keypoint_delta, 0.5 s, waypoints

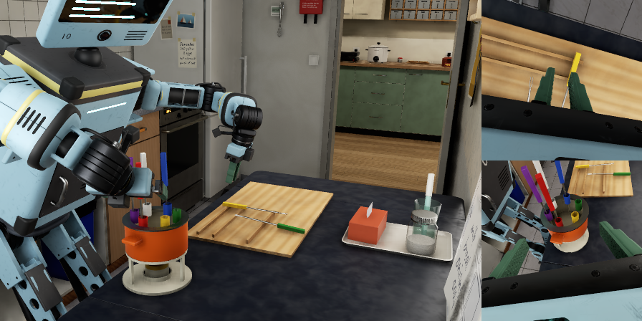R -207 338 955, 6 51 86, 100 0 -7, 110. L -20 487 1539, -24 97 6, 34 3 94, 23. Base. Camera 1369, 1 27 96, 100 -2 0

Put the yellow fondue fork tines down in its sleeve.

R500500499 L506555525522502499520505500 B500500500
